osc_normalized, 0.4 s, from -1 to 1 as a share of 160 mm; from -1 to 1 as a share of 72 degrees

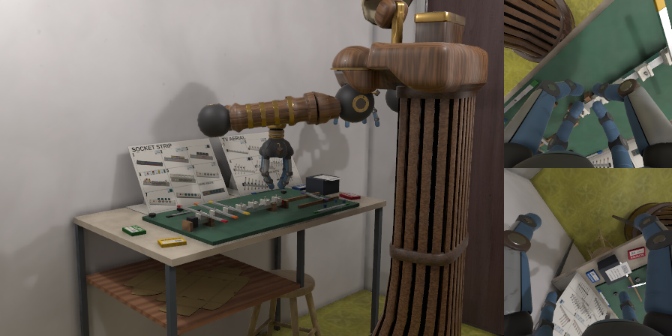R 450 -678 318, 0 0 -100, 0 100 0, 195, tips 0 -110 179, 109 0 179, 0 109 179, -109 0 179. L 454 98 141, 0 1 -100, 14 99 1, 30, tips 0 25 179, 24 0 179, 0 -25 179, -25 0 179. Base. Camera -612 1918 573, 53 -83 -17, -84 -54 0

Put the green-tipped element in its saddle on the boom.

[0.000, 0.000, 0.000, 0.000, 0.000, 0.000, -1.00, 0.000, 0.000, 0.000, 0.000, 0.000, 0.000, 0.000, 0.000, 0.000, 0.000, 0.000, 0.000, -0.285, -0.423, 0.000, 0.002, 0.000, -0.229, 0.69, 0.000, 0.000, 0.000, 0.000, 0.000, 0.000, 0.000, 0.000, 0.000, 0.000, 0.000, 0.000, 0.000, 0.000, 0.000]
